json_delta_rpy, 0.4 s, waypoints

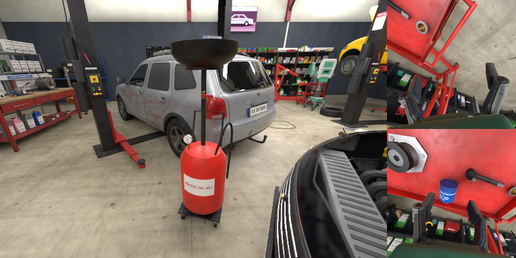R 601 -171 927, 20 4 -98, -20 98 0, 68. L 480 248 1013, 25 13 -96, -79 60 -12, 116. Base. Camera -5433 3810 1409, 93 4 -36, 4 -100 -1

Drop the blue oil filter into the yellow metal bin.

{"right": {"position": {"x": 41.0, "y": 3.8, "z": -81.1}, "rotation": {"roll": 0.4, "pitch": -0.2, "yaw": 3.5}, "grip": 0.98}, "left": {"position": {"x": 0.1, "y": -0.5, "z": 0.0}, "rotation": {"roll": -0.1, "pitch": 0.1, "yaw": 0.1}}, "base": {"forward": 0.1, "left": 0.0, "turn_left": 0.0}}
